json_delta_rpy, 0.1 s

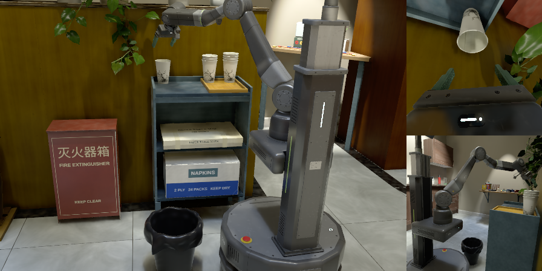R 676 454 978, 60 23 -77, -36 93 0, 96. Base. Camera -1381 715 1229, 91 -22 -35, -22 -97 3

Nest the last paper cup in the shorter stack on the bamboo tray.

{"arm": {"position": {"x": -0.3, "y": 0.1, "z": -12.2}}}
